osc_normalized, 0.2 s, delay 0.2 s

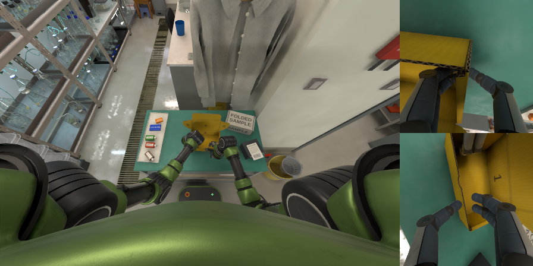R 416 -79 93, 49 26 -83, 87 -14 47, 18, tips 0 -17 145, 12 18 147, -12 17 147. L 484 69 24, 24 -10 -97, 6 99 -9, 3, tips 0 10 142, 12 -11 143, -12 -11 145. Base. Head 0 63. Camera 96 -1 967, 45 0 -89, 0 -100 0

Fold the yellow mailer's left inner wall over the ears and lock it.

[0.084, 0.103, 0.014, 0.062, -0.174, 0.270, 0.69, 0.000, 0.000, 0.000, 0.000, 0.000, 0.000, 0.000, 0.000, 0.000, 0.002, 0.001, -0.001, 0.000, 0.000, 0.000, 1.00, 0.000, -0.006, 0.001, 0.000, 0.000, 0.000, 0.000, 0.007, -0.004, 0.000, 0.000, 0.000, 0.000, 0.000]
